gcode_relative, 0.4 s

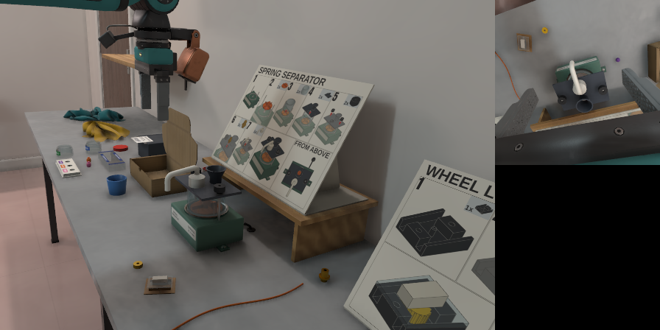R 597 149 303, 0 0 -100, 0 100 0, 110. Camera 371 -646 463, 47 82 -32, 88 -48 5

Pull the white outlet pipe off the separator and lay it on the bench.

G91 G1 X6.7 Y-4.9 Z-21.9 A0.4 B-9.9 C0.7 S68.9
